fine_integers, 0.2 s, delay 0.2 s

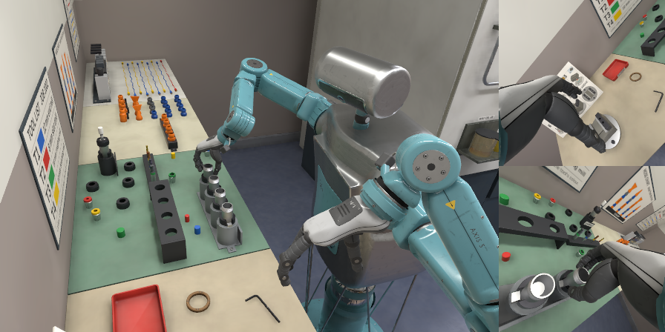R 468 -241 963, 0 -2 -100, 78 -62 2, 39, tips 15 20 124, 24 74 126, 7 74 125. L 339 411 1181, 0 0 -100, -100 0 0, 96, tips 15 12 123, 21 -106 124, 4 -106 125. Base. Camera 531 778 1604, -16 -84 -52, -99 17 4
46838,-24057,96317,28091,13581,-136,3932,1496,2000,12403,2386,7421,12555,668,7443,12547,33884,41139,118065,22210,-22218,-10,9600,1512,1196,12310,2121,-10565,12424,410,-10619,12530,0,0,0

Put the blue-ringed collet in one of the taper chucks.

46851,-24005,99761,28217,13654,7,3940,1513,1908,12405,2357,7341,12554,664,7518,12484,33881,41140,118076,22211,-22218,-10,9600,1512,1196,12310,2121,-10565,12424,410,-10619,12530,1,-18,0
